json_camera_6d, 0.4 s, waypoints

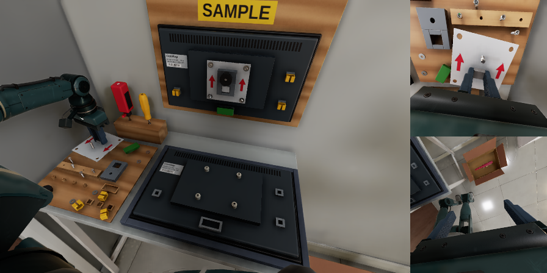R 409 137 167, 0 76 66, 91 27 -31, 110. L -375 10 696, 0 75 66, -90 -29 33, 23. Base. Head 24 41. Camera 530, 0 -75 -66
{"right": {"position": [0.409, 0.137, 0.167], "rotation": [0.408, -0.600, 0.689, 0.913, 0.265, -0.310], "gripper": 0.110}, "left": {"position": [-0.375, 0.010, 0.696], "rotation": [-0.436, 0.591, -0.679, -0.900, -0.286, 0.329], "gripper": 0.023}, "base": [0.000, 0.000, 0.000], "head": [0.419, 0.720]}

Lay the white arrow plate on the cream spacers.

{"right": {"position": [0.409, 0.137, 0.167], "rotation": [0.408, -0.600, 0.688, 0.913, 0.265, -0.310], "gripper": 0.110}, "left": {"position": [-0.307, 0.010, 0.646], "rotation": [-0.807, 0.391, -0.444, -0.591, -0.529, 0.609], "gripper": 0.013}, "base": [0.000, 0.000, 0.000], "head": [0.419, 0.720]}
